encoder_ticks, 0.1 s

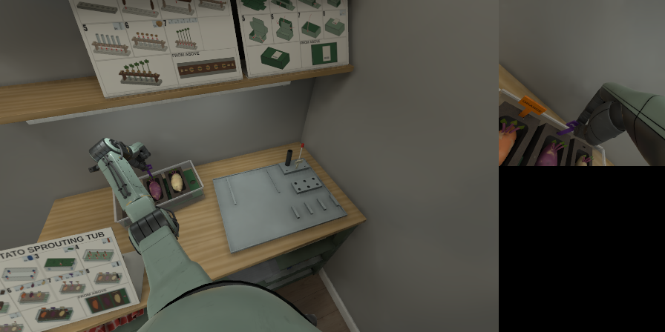R joints -26 53 54 -27 -73 19, 839 274 167, 10 -24 -97, 99 5 9, 0, tips 20 45 149, 23 62 150, 8 54 76, -13 51 67. Torso joints 676. Base. Camera 108 -22 798, 68 -19 -71, -27 -96 0
1749,2654,2662,1735,1222,2268,0,20,45,149,23,62,150,8,54,76,-13,51,67,676,0,0,2048

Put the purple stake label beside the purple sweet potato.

1750,2649,2665,1735,1228,2270,0,22,58,145,24,56,148,8,54,76,-13,51,68,676,0,0,2048
